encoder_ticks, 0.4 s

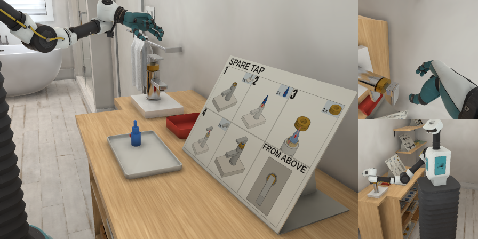R joints 44 -4 58 -67 -72 -3, 619 -358 1114, -20 -87 -45, 97 -23 1, 62, tips 15 9 124, 24 86 126, 6 85 125, -10 40 66, -21 39 60. Torso joints 455. Base. Camera -375 -1354 1286, 71 61 -34, 65 -76 0
2546,1998,2704,1284,1230,2018,62,15,9,124,24,86,126,6,85,125,-10,40,66,-21,39,60,455,0,0,2048

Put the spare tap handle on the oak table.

2617,1999,2651,1381,1089,2141,62,15,9,124,24,86,126,6,86,125,-10,40,67,-21,39,59,455,0,0,2048
